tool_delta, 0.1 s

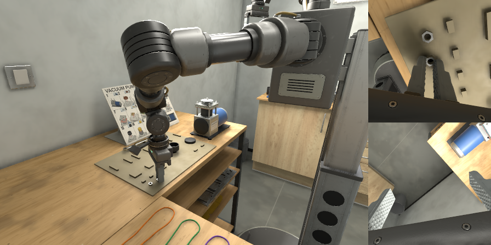R 376 -88 1179, -1 100 0, -91 -1 -41, 110. L -85 424 611, 0 100 0, -41 0 91, 12. Base. Camera 444, 0 34 94, 100 0 0

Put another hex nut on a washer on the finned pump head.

R500500500 L488509478500500495496 B500500500
